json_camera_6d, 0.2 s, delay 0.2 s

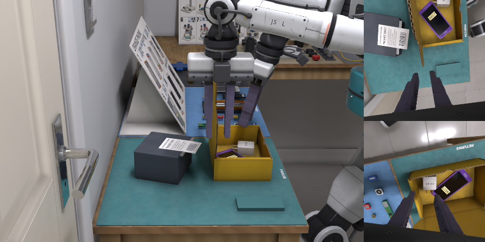R 168 -7 1243, -25 88 40, -33 31 -89, 46. L 76 21 1002, 0 92 39, 100 0 1, 26. Base. Camera 1355, 0 -92 -39
{"right": {"position": [0.168, -0.007, 1.243], "rotation": [0.911, 0.353, -0.212, -0.329, 0.312, -0.891], "gripper": 0.046}, "left": {"position": [0.076, 0.021, 1.002], "rotation": [-0.009, -0.395, 0.919, 1.000, -0.002, 0.009], "gripper": 0.026}, "base": [0.000, 0.000, 0.000]}

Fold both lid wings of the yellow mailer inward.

{"right": {"position": [0.155, -0.043, 1.283], "rotation": [0.728, 0.309, -0.613, -0.675, 0.165, -0.719], "gripper": 0.046}, "left": {"position": [0.076, 0.021, 1.002], "rotation": [-0.009, -0.394, 0.919, 1.000, -0.003, 0.009], "gripper": 0.026}, "base": [0.000, 0.000, 0.000]}
